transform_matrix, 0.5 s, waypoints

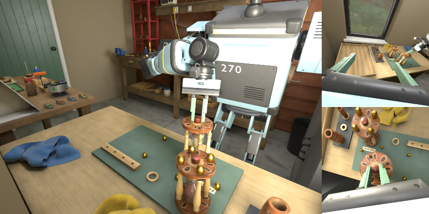R 508 -16 977, 31 14 -94, 42 -91 0, 21. L 297 482 1145, 87 -37 -32, -38 -93 3, 110. Base. Camera 962 191 1230, -72 -57 -40, -62 79 -1
right matrix: 0.855 0.417 0.308 0.508 0.393 -0.909 0.138 -0.016 0.337 0.003 -0.942 0.977; gripper: 0.021
left matrix: 0.312 -0.379 0.871 0.297 -0.095 -0.925 -0.368 0.482 0.945 0.032 -0.325 1.145; gripper: 0.110
base: 0.000 0.000 0.000

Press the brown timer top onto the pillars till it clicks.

right matrix: 0.855 0.417 0.308 0.507 0.393 -0.909 0.139 -0.010 0.338 0.002 -0.941 0.955; gripper: 0.000
left matrix: 0.312 -0.379 0.871 0.297 -0.095 -0.925 -0.368 0.481 0.945 0.032 -0.325 1.145
